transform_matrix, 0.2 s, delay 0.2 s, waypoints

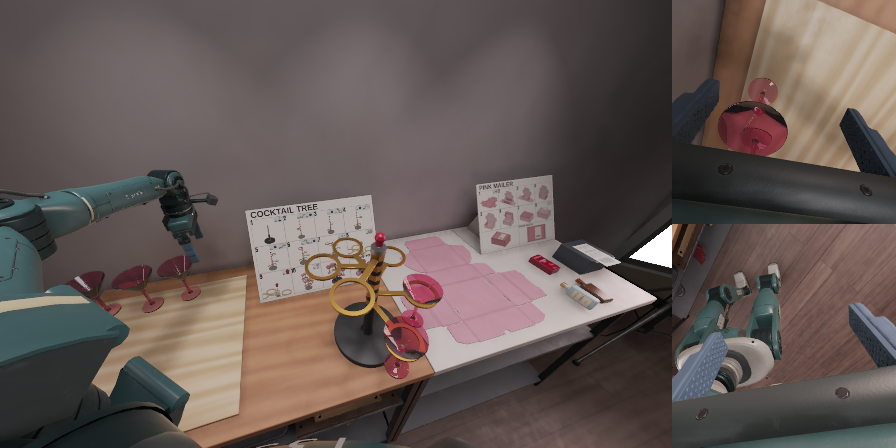R 215 -250 472, 0 0 -100, 0 -100 0, 110. L 404 645 221, 1 -1 -100, -68 -74 0, 110. Base. Head 25 34. Camera 109 38 661, 75 35 -56, 43 -90 0
right matrix: 1.000 0.000 0.000 0.215 0.000 -1.000 0.001 -0.250 0.000 -0.001 -1.000 0.472; gripper: 0.110
left matrix: 0.735 -0.677 0.013 0.404 -0.677 -0.736 -0.008 0.645 0.015 -0.004 -1.000 0.221; gripper: 0.110
base: 0.000 0.000 0.000
head: 0.440 0.600

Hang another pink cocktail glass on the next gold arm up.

right matrix: 1.000 0.000 0.000 0.215 0.000 -1.000 0.000 -0.250 0.000 0.000 -1.000 0.472
left matrix: 0.680 -0.733 0.009 0.363 -0.733 -0.680 -0.001 0.714 0.007 -0.007 -1.000 0.192
base: 0.000 0.000 -0.001
head: 0.437 0.600
